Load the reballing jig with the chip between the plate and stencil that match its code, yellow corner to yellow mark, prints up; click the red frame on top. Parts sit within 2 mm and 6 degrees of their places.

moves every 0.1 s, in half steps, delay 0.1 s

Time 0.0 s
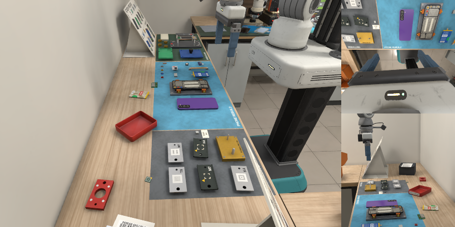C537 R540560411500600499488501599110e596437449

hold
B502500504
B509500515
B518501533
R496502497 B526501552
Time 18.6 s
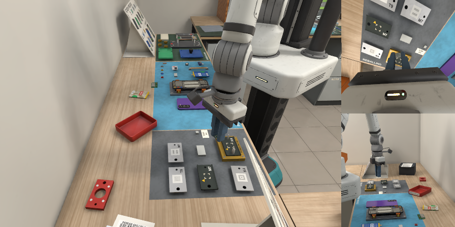C537 R534603354500600500469500595015e552459387

R549530523502550499500
R540546518502534499500
R528552511500520500500
R514544506
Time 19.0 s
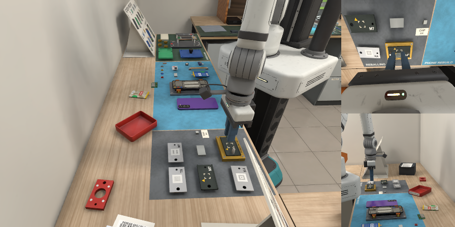C537 R542610358500600500494500600015e553463381

R506530504
R501516502
hold
hold
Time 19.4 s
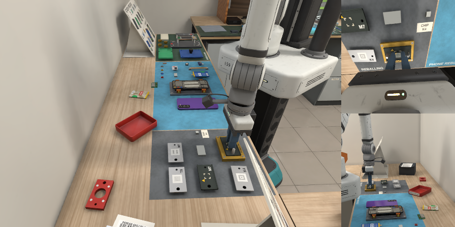C537 R543616358500600500496500600015e552467378

R500498500500502500500
hold
hold
R499502498500498500500
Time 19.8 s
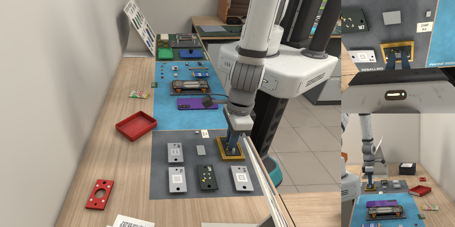C537 R543616358500600500497500600015e552467378

R499504498
hold
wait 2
R500500500500500500510
R500500500500500500505
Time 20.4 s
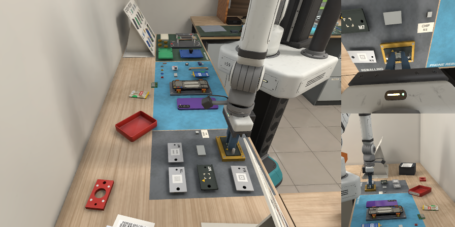C537 R543617358500600500496500600015e552467378

hold
hold
hold
hold
R500482500
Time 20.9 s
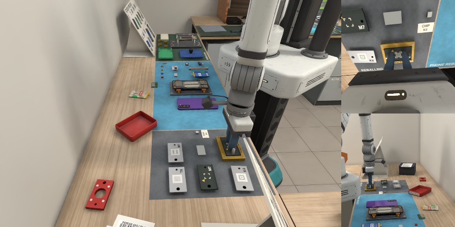C537 R543616358500600500496500600020e552467378

R501466497500500500540
R503464479500502500540
R503476452500504500540
R504490420500506500540
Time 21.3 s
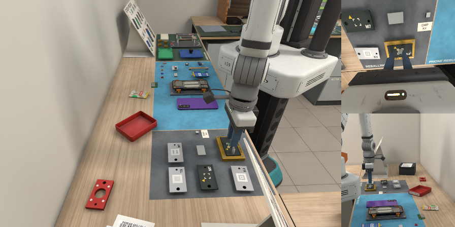C537 R544610353500600500498500600031e555463380

R505498404500508500540
R505502409500508500540
R504502420500506500540
R503502443500504500532
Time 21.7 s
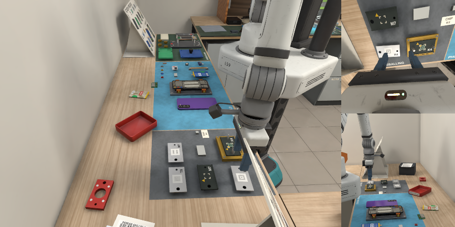C537 R545610335500600500503500600067e558468374

R502500463
R501500484498502501500
R499498494
hold
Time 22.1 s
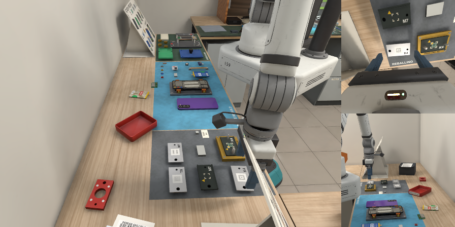C537 R545610330500600500504500600090e559470373

hold
R501512502500500500495
R502526504
R502536504
R499538503
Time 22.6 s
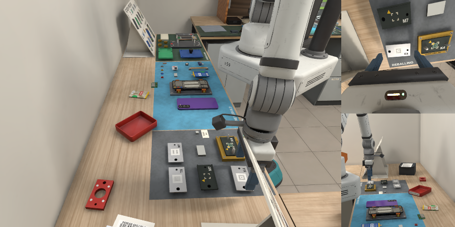C537 R545615330500600500504500600085e558473370

R499530503
R500520500
R500508500
hold
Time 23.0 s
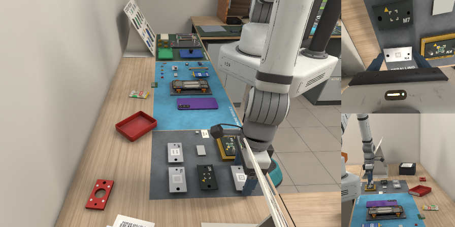C537 R545620330500600500504500600085e557476368

R500500500
R500500500500500500485
hold
hold
hold
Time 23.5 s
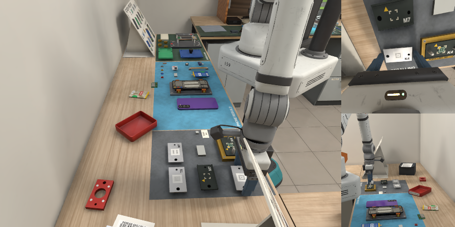C537 R545620330500600500504500600078e557476368

hold
hold
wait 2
R501482502
R501466506
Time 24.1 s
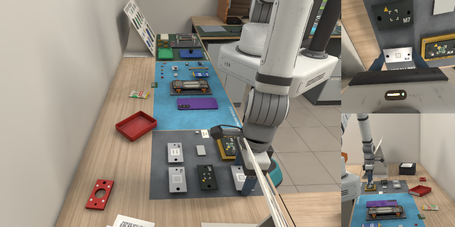C537 R545619330500600500504500600077e558476369

R498456528500498500500
R498458555500496500500
R496472580500494500500
R496488593502492499500
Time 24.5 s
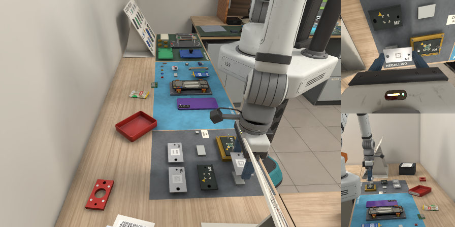C537 R545611341500600500502500600077e557467376

R496498589502492499500
R496500573500494500500
R497500553500496500500
R499500534
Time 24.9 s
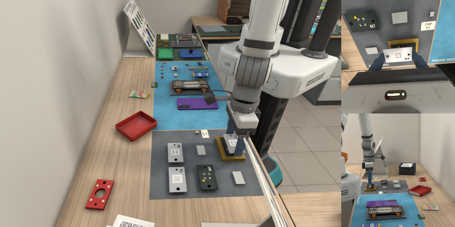C537 R544611356500600500497500600077e554463381

R499500516
hold
hold
R502500499
hold
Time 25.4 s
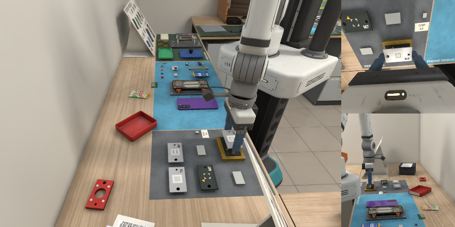C537 R543611358500600500497500600077e554462382

hold
R500502500
R498504501
R498506501500498500500
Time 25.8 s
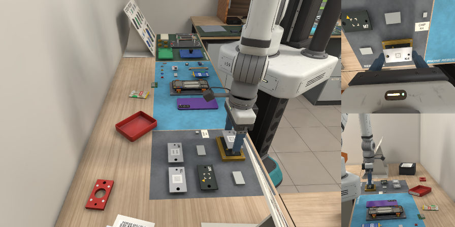C537 R544611358500600500497500600077e554463382

R500508500
R502512499
R500512500
R500512500
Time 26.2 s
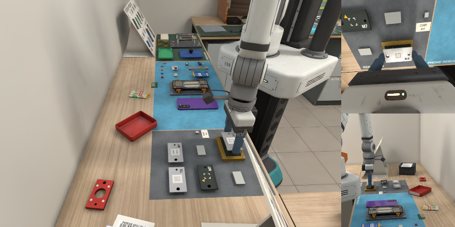C537 R543613358500600500496500600077e553465380

R500510500
R500510500
R500510500
R500512500
